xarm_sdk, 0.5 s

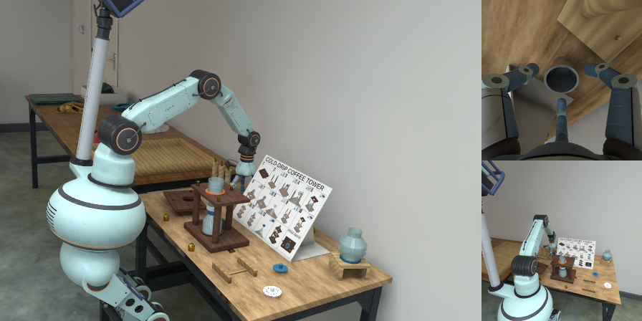R 557 77 72, 0 0 -100, 99 11 0, 77, tips 0 -47 146, 40 24 146, -40 23 146. Base. Camera -547 -1575 839, 52 80 -30, 85 -52 9
arm.set_servo_cartesian([556.6, 77.1, 72.2, 179.8, 0.1, 96.1])
arm.set_gripper_position(462)
arm.move_thumb(0.0, -47.0, 146.3)
arm.move_index(40.0, 23.5, 146.2)
arm.move_middle(-40.2, 23.2, 146.3)
base.move(0.0, 0.0, 0.0)

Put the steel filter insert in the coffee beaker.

arm.set_servo_cartesian([556.0, 77.3, 61.9, 179.7, 0.1, 96.1])
arm.set_gripper_position(381)
arm.move_thumb(0.0, -35.0, 146.3)
arm.move_index(30.1, 17.5, 146.2)
arm.move_middle(-30.2, 17.2, 146.3)
base.move(-0.1, -0.1, 0.0)
